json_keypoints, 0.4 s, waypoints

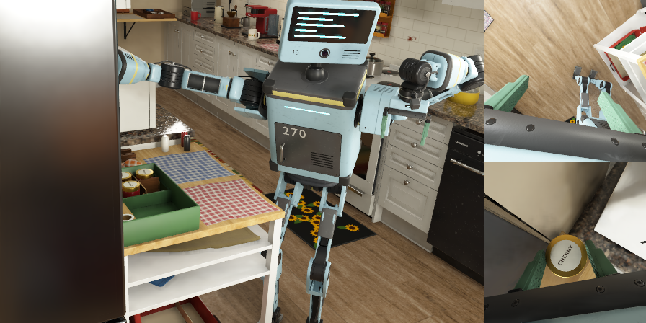R 414 -864 244, 7 -57 -82, -99 -12 0, 61. L 350 357 325, 0 0 -100, 0 -100 0, 110. Base. Camera 1952 424 848, -86 -32 -39, -37 93 6
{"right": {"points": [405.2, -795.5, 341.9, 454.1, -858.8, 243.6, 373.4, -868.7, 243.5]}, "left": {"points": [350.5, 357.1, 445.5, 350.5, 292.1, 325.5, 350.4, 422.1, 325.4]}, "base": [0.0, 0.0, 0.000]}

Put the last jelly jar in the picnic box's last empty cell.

{"right": {"points": [404.1, -791.2, 354.7, 448.0, -855.1, 256.4, 377.2, -863.8, 256.3]}, "left": {"points": [350.6, 357.1, 445.7, 350.6, 292.0, 325.7, 350.4, 422.0, 325.7]}, "base": [-0.1, -0.1, 0.000]}
